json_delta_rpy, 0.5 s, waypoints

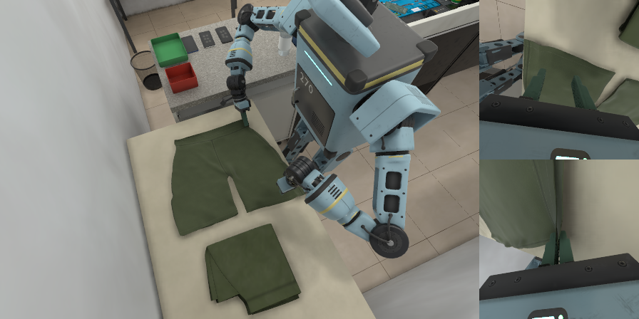R 273 -209 21, 0 58 -82, 0 -82 -58, 4. L 263 226 116, 1 -9 -100, 100 6 0, 47. Base. Camera 551 512 1041, -15 -46 -88, -93 36 -3

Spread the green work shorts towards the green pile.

{"right": {"position": {"x": 0.0, "y": -0.1, "z": -0.3}, "rotation": {"roll": -0.1, "pitch": 0.0, "yaw": 0.0}, "grip": 0.05}, "left": {"position": {"x": -67.6, "y": 0.8, "z": -52.9}, "rotation": {"roll": 3.4, "pitch": 0.0, "yaw": -2.8}, "grip": 0.40}}
